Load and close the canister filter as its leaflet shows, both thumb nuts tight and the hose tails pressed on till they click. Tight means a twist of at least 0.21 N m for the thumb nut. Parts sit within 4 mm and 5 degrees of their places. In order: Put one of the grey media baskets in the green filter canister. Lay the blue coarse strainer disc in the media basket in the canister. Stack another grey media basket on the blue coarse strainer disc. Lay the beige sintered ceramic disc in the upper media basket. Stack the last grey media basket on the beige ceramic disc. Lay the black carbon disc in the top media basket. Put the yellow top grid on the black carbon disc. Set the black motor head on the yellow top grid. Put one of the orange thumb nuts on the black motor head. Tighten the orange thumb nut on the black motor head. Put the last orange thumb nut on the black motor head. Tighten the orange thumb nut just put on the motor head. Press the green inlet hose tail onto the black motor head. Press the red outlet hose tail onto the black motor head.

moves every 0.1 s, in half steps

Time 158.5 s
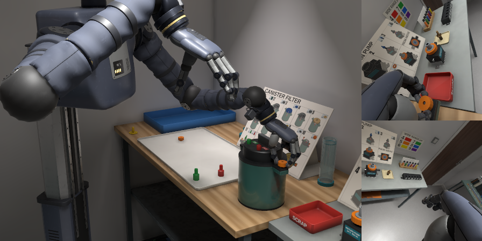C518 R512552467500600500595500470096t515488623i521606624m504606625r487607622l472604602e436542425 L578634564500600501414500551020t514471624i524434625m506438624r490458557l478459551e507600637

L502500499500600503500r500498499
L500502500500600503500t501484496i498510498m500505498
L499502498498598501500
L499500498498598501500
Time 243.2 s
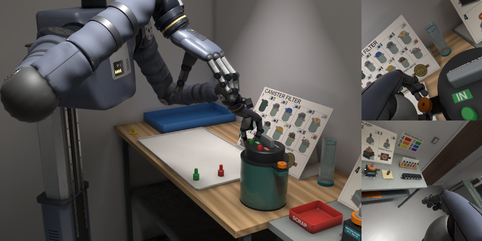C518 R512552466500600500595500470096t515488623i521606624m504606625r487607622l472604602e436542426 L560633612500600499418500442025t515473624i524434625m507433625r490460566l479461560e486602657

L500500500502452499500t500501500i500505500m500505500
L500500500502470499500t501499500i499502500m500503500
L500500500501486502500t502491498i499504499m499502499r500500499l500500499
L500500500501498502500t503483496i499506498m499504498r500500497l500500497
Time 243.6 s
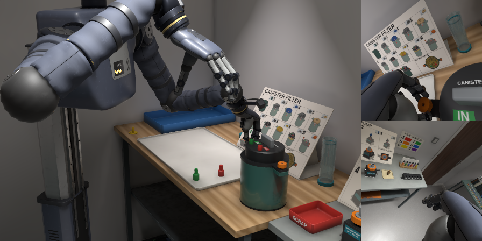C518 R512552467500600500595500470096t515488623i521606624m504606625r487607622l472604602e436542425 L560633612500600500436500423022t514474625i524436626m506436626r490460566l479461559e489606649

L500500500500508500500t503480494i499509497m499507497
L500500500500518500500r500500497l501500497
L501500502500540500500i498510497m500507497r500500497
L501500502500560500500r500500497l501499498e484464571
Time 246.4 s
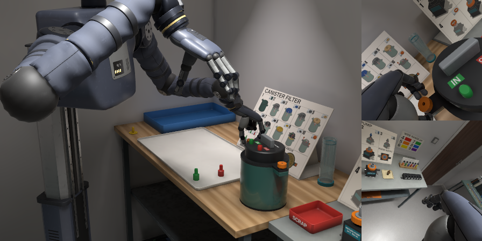C518 R512552467500600500595500470096t515488623i521606624m504606625r487607622l472604602e436542426 L560634613500600500405500468033t515477624i524430626m506429625r490460566l478460559e484596666

L500500497500422500500t500489500i500506500m500511500
L499500498503434500500t500495500i499506500m500507500
L500500500503452500500t500501500i499506500m500505500
L502500499501470502500t502494498i499503499m500502499e516510469
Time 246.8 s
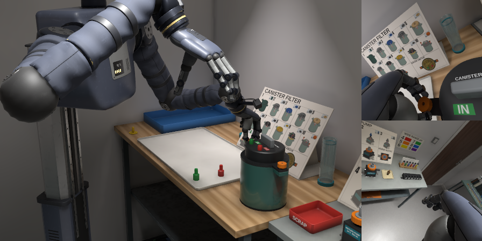C518 R512552466500600500595500470096t515488623i521606624m504606625r487607622l472604602e436542426 L560633612501600500431500427023t514474625i524436626m506436626r490460566l478460559e487606651

L500500500501486502500t503486496i499505498m500504497r500500498l501500498
L500500500500498500500t503482495i499506498m500506497r500500497
L500500500500508500500t503486497i499505499m500505498r500500497l501500497
L501498502500518500500i499506498r500500497
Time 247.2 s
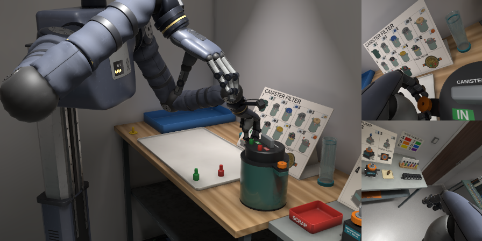C518 R512552467500600500595500470096t515488623i521606624m504606625r487607622l472604602e436542425 L560634612500600500434500425021t514472624i524436626m506436625r490460563l479460557e488606650

L501500502500540500500t503486497i499507498m500506498r500500497l500500498
L503500500500560500500t502485496r500500497l500500498
L503500500500576500500r500500497l500500498
L501500502500586500500t501482495i499508498m500507498l500499498e483432595
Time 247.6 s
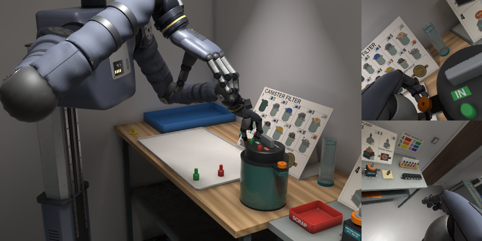C518 R512552467500600500596500470096t515488623i521606624m504606625r487607622l472604602e436542425 L560634612500600501409500458021t515472625i523436626m506437625r490460560l479460554e485599662

L500500500500590500500m500507497r500499497l500499498
L502500499498590501500i499509497l500499498
L502500499497582500500
L500498500497570500500r499499499l500499499
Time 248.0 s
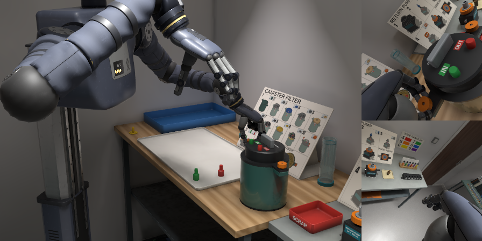C518 R512552467500600500595500470096t515488623i521606624m504606625r487607622l472604602e436542425 L560634612500600501402500522020t515472625i524436625m506437625r490459557l478459552e484582680

L500498500499552498500
L500498500499534498500t501487496i499507498m500505498
L499498498500518500500t500496499i500502499m500502499r501500500
Lt500501500i500499500m500499500r501501500l500501500
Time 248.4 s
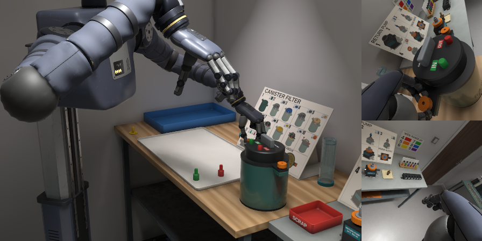C518 R512552467500600500595500470096t515488623i521606624m504606625r487607622l472604602e436542425 L560634612501600501413500548021t515472624i524435625m506436625r490458556l478458551e486573684

L500500500498502501500t500502500i500498500m500498500
Lt500503500i500497500m500497500
Lt500504500i500496500m500496500
Lm500496500r500501502l500500501
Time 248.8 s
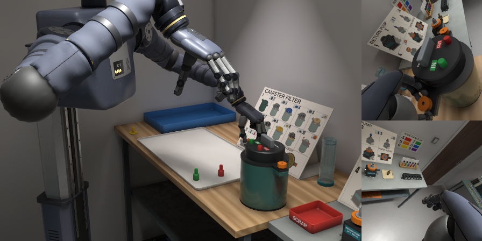C518 R512552467500600500595500470096t515488623i521606624m504606625r487607622l472604602e436542425 L560634612500600500413500549028t515475625i524431625m506433625r491459557l478459551e486573684

L500500500m500497500r499500505l501501505
L500500500500498500500r499500505l501501504
L500500500500488500500r500500503
L500500500500474500500r500500502l500500502
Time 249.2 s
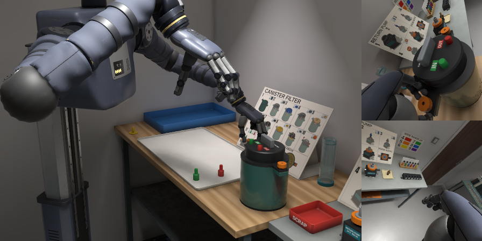C518 R512552467500600500595500470096t515488623i521606624m504606625r487607622l472604602e436542425 L560634612500600500411500546032t515477625i524430625m506430625r490460562l479460555e486574684

L499500498500450500500r500500502
L499500498502430499500r500500502l500500502
L500500500502420499500r500500502l500500502
L500498500500414500500r500500502
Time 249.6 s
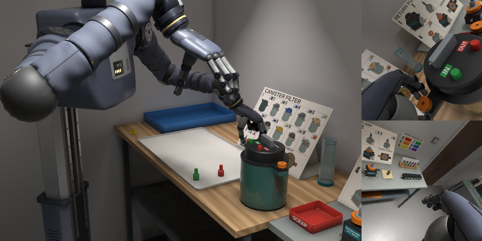C518 R512552467500600500595500470096t515488623i521606624m504606625r487607622l472604602e436542426 L560634612500600500400500501032t515477625i524430625m506430625r490460564l478460558e483588675

L500498500500412500500r500500502e514576418
L502500499503414500500t500495500i499505500m500504500l501501501
L502500499503422500500t500494500m500510500
L499500498500434500500t500494500i500506500m500505500
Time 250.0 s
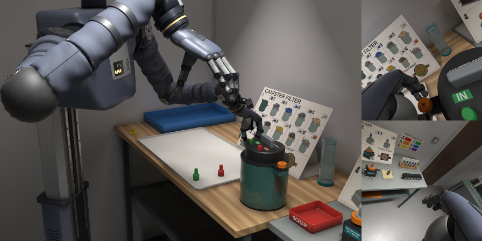C518 R512552467500600500595500470096t515488623i521606624m504606625r487607622l472604602e436542426 L560634613500600500419500442026t514475625i523433626m506434625r490460566l479461559e486602657

L499500498500452500500t501499500i500506500m500505500
L500500500501470502500t502497499i500501499m500501499
L500500500501486502500t502491498i499503499m500505498r500500499l500500499
L500500500t502484496i499505498m500507497r500500497l500500498
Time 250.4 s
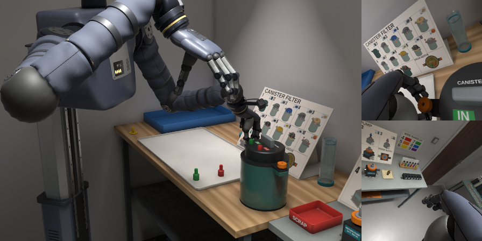C518 R512552467500600500595500470096t515488623i521606624m504606625r487607622l472604602e436542426 L560634612500600500436500423022t514473625i524436625m506437625r490460566l479461559e488606649

L500500500500508500500t502481495i499508498m500509497l501500497
L500500500500520500500t502482495r500500497
L501500502500540500500i499508498m499509497r500500497l501499497e492478547
L501500502500560500500r500500497
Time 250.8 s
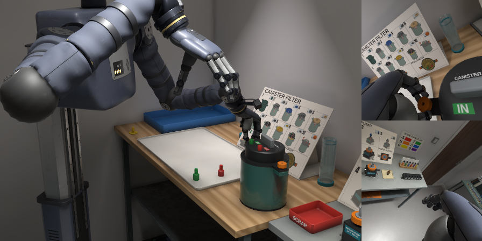C518 R512552466500600500595500470096t515488623i521606624m504606625r487607622l472604602e436543425 L560634612500600500424500434020t515472624i524437625m506438625r490460562l479461556e487604654

L501500502500576500500r500500497l500500498
L500500500500586500500r500500497l500500498
L500500500500592500500e489416593
L500500500500590500500
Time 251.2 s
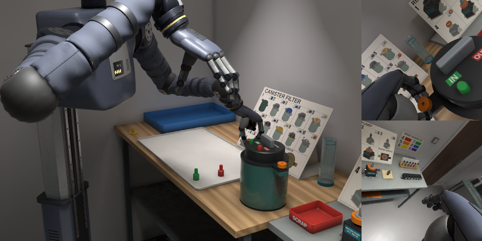C518 R512552467500600500596500470096t515488623i521606624m504606625r487607622l472604602e436542425 L560634612500600501400500490020t515472625i524436625m506438625r491460558l479460553e484591672

L500500500497582500500t500482495r499499498l500499499
L500500500497572500500
L498500501500552500500
L500498500500534500500t500487496i499506498m500506497
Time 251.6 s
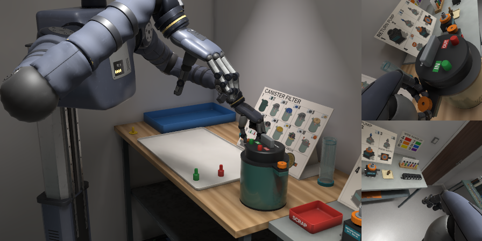C518 R512552467500600500595500470096t515488623i521606624m504606625r487607622l472604602e436542425 L560634612500600501409500541019t515471625i524436625m506438625r490459557l479459552e485575683

L500500500498518501500t500496499i500502499m500502499
L498500501498508501500t500501500i500499500m500499500r500500501
Lt500502500i500498500m500498500
L500500500t500503500i500497500m500497500
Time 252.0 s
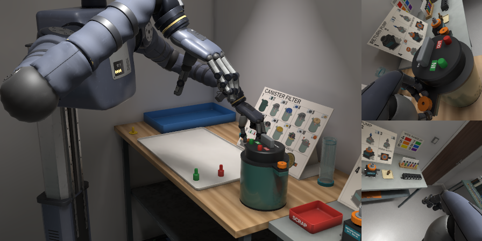C518 R512552467500600500595500470096t515488623i521606624m504606625r487607622l472604602e436542425 L560634612500600500413500549023t515473625i524434626m506436626r490460558l479459552e486572684

Lt500504500i500496500m500496500
Li500496500m500494500r500500503l500502502
Lr500500504l500501505
Li499499500m501498500l500501505
